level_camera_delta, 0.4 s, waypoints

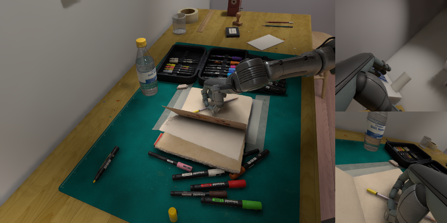R 99 572 612, -21 98 -2, -33 -5 94, 0, tips 21 43 128, 22 65 130, 8 53 78, -12 50 69, -26 48 63. L 105 337 -363, -82 0 57, 56 20 80, 114, tips 18 13 147, 25 -124 148, 5 -124 149, -15 -125 145, -33 -123 122. Camera 589, -6 68 73, 100 9 0

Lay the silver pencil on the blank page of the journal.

R504452502502496510518t500486500i498515499m499500505r500497504l501497504 L500500500500500500500
